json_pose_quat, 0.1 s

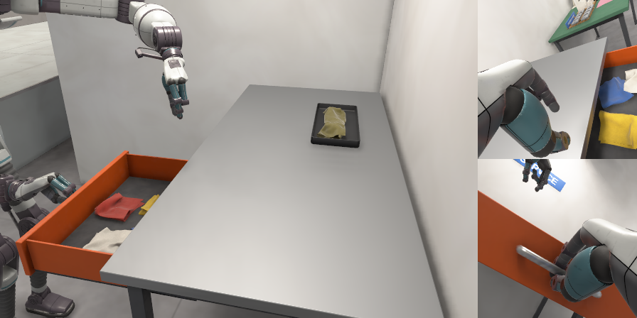R 431 -94 765, 81 2 -58, 58 1 81, 0, tips 22 55 151, 29 68 152, 6 63 152. L 715 107 1026, 11 -14 -98, -59 79 -18, 23, tips 21 -28 153, 23 -88 155, 9 -54 93. Base. Camera 1188 -982 1435, -22 87 -44, 97 24 0
{"right": {"position": [0.431, -0.094, 0.765], "rotation": [0.318, 0.623, 0.634, 0.329], "gripper": 0.000, "thumb": [0.022, 0.055, 0.151], "index": [0.029, 0.068, 0.152], "middle": [0.006, 0.063, 0.152]}, "left": {"position": [0.715, 0.107, 1.026], "rotation": [0.029, -0.313, 0.945, -0.086], "gripper": 0.023, "thumb": [0.021, -0.028, 0.153], "index": [0.023, -0.088, 0.155], "middle": [0.009, -0.054, 0.093]}, "base": [0.000, 0.000, 0.000]}

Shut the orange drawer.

{"right": {"position": [0.438, -0.095, 0.768], "rotation": [0.318, 0.624, 0.633, 0.330], "thumb": [0.025, 0.075, 0.142], "index": [0.029, 0.055, 0.147], "middle": [0.007, 0.058, 0.150]}, "left": {"position": [0.715, 0.107, 1.025], "index": [0.022, -0.088, 0.154]}}
